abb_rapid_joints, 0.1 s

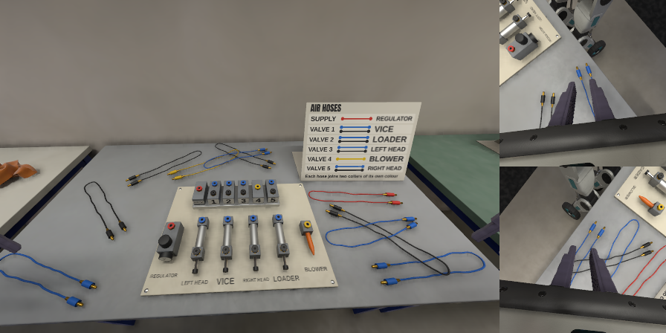R joints 49 103 -43 105 119 -102 68, 271 -462 196, -17 30 -94, 87 50 0, 27. L joints 34 109 -38 103 125 -94 63, 268 463 184, -18 -34 -92, -88 47 -1, 27. Torso joints 342. Base. Head -1 44. Camera 152 -1 515, 72 -1 -69, -1 -100 0
T_ROB_R: MoveAbsJ [48.7,103.4,-43.2,104.6,118.6,-101.8,67.7], vmax, fine, tool0;
T_ROB_R: g_MoveTo 26.7;
T_ROB_L: MoveAbsJ [34.1,108.7,-38.1,103.0,124.9,-94.3,62.6], vmax, fine, tool0;
T_ROB_L: g_MoveTo 26.6;
Set_torso [341.7];
Set_base [0.0,0.0,0.0];
Set_head [-0.8,43.7];

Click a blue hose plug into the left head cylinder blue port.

T_ROB_R: MoveAbsJ [48.7,103.4,-43.2,104.7,118.6,-101.8,67.8], vmax, fine, tool0;
T_ROB_L: MoveAbsJ [33.8,107.8,-47.5,98.3,129.9,-90.5,57.7], vmax, fine, tool0;
